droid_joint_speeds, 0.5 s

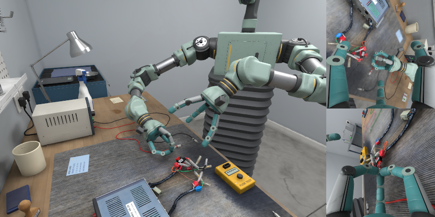R joints 42 58 -59 89 -62 43 -87, 551 -227 42, 40 81 -43, -19 -38 -90, 4, tips 0 -13 133, 6 4 133, -9 5 133. L joints 78 9 -76 92 -138 71 7, 562 -166 179, 35 -61 -71, 41 -58 71, 142, tips 0 82 147, 71 -41 147, -71 -41 147. Torso joints 404. Camera 1082 -72 469, -86 -30 -41, -33 94 0

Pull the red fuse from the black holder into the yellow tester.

[0.00, 0.00, 0.00, 0.00, 0.00, 0.00, 0.00, 1.00, 0.000, 0.009, -0.003, -0.005, -0.003, -0.004, 0.007, -0.004, -0.003, 0.00, 0.00, 0.00, 0.00, 0.00, 0.00, 0.00, 0.00, 0.000, 0.000, 0.000, 0.000, 0.000, 0.000, 0.000, 0.000, 0.000, 0.000]
